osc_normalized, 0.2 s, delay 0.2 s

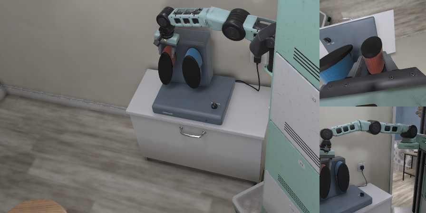R 820 329 324, 9 10 -99, 70 70 13, 54. Camera -657 843 1686, 64 -18 -74, -42 -90 -14

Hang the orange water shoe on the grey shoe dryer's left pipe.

[0.004, -0.002, -0.001, -0.001, -0.010, 0.000, -0.74]
